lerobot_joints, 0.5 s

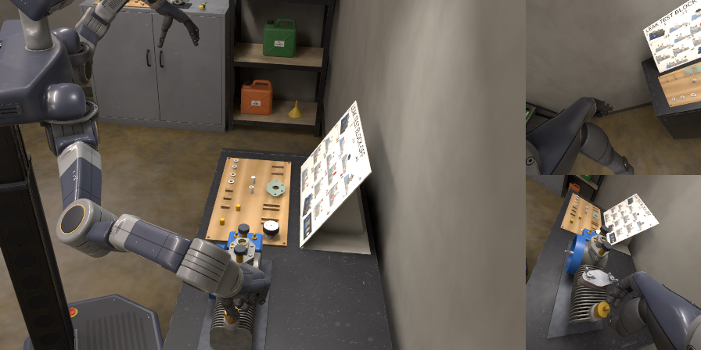R joints 83 82 -52 32 91 -102 -86, 351 -666 147, 0 0 -100, 80 60 0, 11, tips 9 32 122, 23 59 125, 6 58 124, -10 43 56, -22 42 51. L joints 71 101 -43 103 91 -103 35, 423 296 360, 0 0 -100, -100 0 0, 96, tips 15 12 123, 21 -106 124, 4 -106 125, -13 -107 122, -28 -104 102. Torso joints 619. Base. Camera 155 -1294 887, 29 79 -55, 95 -32 4
{"right_j1.pos": 83.4, "right_j2.pos": 82.5, "right_j3.pos": -52.3, "right_j4.pos": 32.4, "right_j5.pos": 91.2, "right_j6.pos": -102.3, "right_j7.pos": -86.1, "right_grip.pos": 12, "right_thumb_x.pos": 9.1, "right_thumb_y.pos": 31.9, "right_thumb_z.pos": 122.1, "right_index_x.pos": 23.1, "right_index_y.pos": 58.6, "right_index_z.pos": 124.5, "right_middle_x.pos": 6.3, "right_middle_y.pos": 58.1, "right_middle_z.pos": 124.1, "right_ring_x.pos": -10.1, "right_ring_y.pos": 43.0, "right_ring_z.pos": 55.7, "right_little_x.pos": -21.8, "right_little_y.pos": 41.8, "right_little_z.pos": 50.7, "left_j1.pos": 70.9, "left_j2.pos": 101.2, "left_j3.pos": -42.6, "left_j4.pos": 102.7, "left_j5.pos": 90.7, "left_j6.pos": -103.0, "left_j7.pos": 34.5, "left_grip.pos": 100, "left_thumb_x.pos": 15.1, "left_thumb_y.pos": 12.0, "left_thumb_z.pos": 123.1, "left_index_x.pos": 21.1, "left_index_y.pos": -105.7, "left_index_z.pos": 124.2, "left_middle_x.pos": 4.0, "left_middle_y.pos": -106.2, "left_middle_z.pos": 125.3, "left_ring_x.pos": -12.5, "left_ring_y.pos": -106.9, "left_ring_z.pos": 121.5, "left_little_x.pos": -28.1, "left_little_y.pos": -104.4, "left_little_z.pos": 102.2, "t1.pos": 619.3, "forward.pos": 0.0, "left.pos": 0.0, "turn_left.pos": 0.0}

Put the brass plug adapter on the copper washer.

{"right_j1.pos": 83.4, "right_j2.pos": 82.4, "right_j3.pos": -52.4, "right_j4.pos": 32.5, "right_j5.pos": 91.1, "right_j6.pos": -102.6, "right_j7.pos": -85.7, "right_grip.pos": 5, "right_thumb_x.pos": 15.0, "right_thumb_y.pos": 35.0, "right_thumb_z.pos": 122.3, "right_index_x.pos": 22.8, "right_index_y.pos": 54.7, "right_index_z.pos": 124.0, "right_middle_x.pos": 5.6, "right_middle_y.pos": 54.8, "right_middle_z.pos": 123.4, "right_ring_x.pos": -10.1, "right_ring_y.pos": 42.0, "right_ring_z.pos": 58.7, "right_little_x.pos": -20.8, "right_little_y.pos": 40.8, "right_little_z.pos": 52.7, "left_j1.pos": 71.1, "left_j2.pos": 101.2, "left_j3.pos": -42.4, "left_j4.pos": 102.9, "left_j5.pos": 90.8, "left_j6.pos": -103.1, "left_j7.pos": 34.5, "left_grip.pos": 100, "left_thumb_x.pos": 15.1, "left_thumb_y.pos": 12.0, "left_thumb_z.pos": 123.1, "left_index_x.pos": 21.1, "left_index_y.pos": -105.7, "left_index_z.pos": 124.2, "left_middle_x.pos": 4.0, "left_middle_y.pos": -106.2, "left_middle_z.pos": 125.3, "left_ring_x.pos": -12.5, "left_ring_y.pos": -106.9, "left_ring_z.pos": 121.5, "left_little_x.pos": -28.1, "left_little_y.pos": -104.4, "left_little_z.pos": 102.2, "t1.pos": 619.2, "forward.pos": 0.0, "left.pos": 0.0, "turn_left.pos": 0.0}
